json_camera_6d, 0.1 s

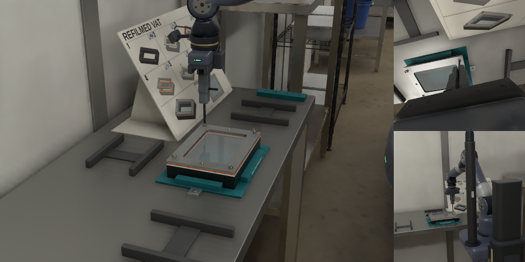R 18 -80 1172, 0 91 40, 29 -39 88, 4. Base. Camera 1382, -1 -91 -40
{"arm": {"position": [0.018, -0.080, 1.172], "rotation": [-0.958, -0.112, 0.263, 0.286, -0.389, 0.876], "gripper": 0.004}, "base": [0.000, 0.000, 0.000]}

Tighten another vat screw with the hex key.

{"arm": {"position": [0.019, -0.078, 1.173], "rotation": [-0.722, -0.275, 0.635, 0.692, -0.295, 0.659], "gripper": 0.000}, "base": [0.000, 0.000, 0.000]}
